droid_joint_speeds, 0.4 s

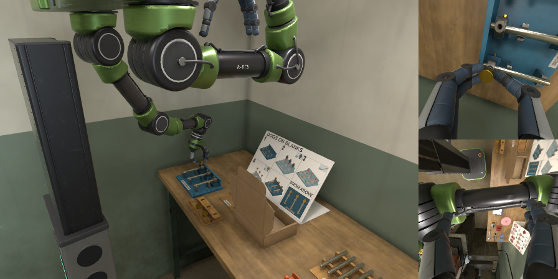R joints 0 78 130 0 112 0, 261 -218 1630, 0 0 -100, 100 0 0, 126, tips 0 -75 146, 12 74 147, -12 74 147. L joints 16 27 55 -8 -106 -19, 585 372 938, 24 -1 -97, -97 4 -24, 16, tips 0 17 144, 12 -16 145, -12 -17 146. Torso joints 835. Base. Camera -189 -737 1642, 55 74 -39, 80 -60 0

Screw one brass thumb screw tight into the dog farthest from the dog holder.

[0.00, 0.00, 0.00, 0.00, 0.00, 0.00, 0.00, 0.000, 0.000, 0.000, 0.000, 0.000, 0.000, 0.000, 0.000, 0.000, -0.03, -0.07, 0.11, -0.54, 0.70, -2.03, 1.00, 0.000, -0.021, -0.014, 0.000, 0.014, -0.008, 0.000, 0.017, -0.009, 0.000, 0.000, 0.000, 0.000]
